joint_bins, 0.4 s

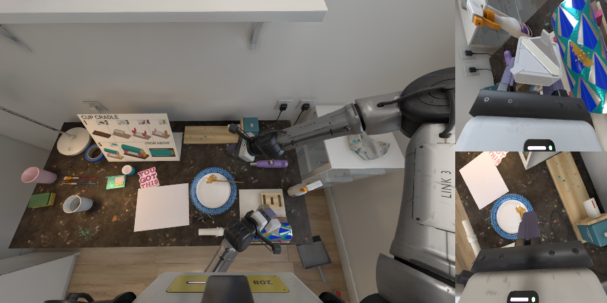R joints 101 26 -136 116 12 -12 -103, 444 -16 302, 18 69 -70, 97 -25 0, 0. L joints -28 -8 -46 119 6 -59 76, 191 -163 198, 28 -74 -61, -61 36 -71, 45. Torso joints 581. Base. Head 0 69. Camera 216 0 865, 36 0 -93, 0 -100 0

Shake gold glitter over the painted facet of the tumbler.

128 128 128 128 128 128 128 0 138 132 129 127 148 120 149 94 128 128 128 128 128 128
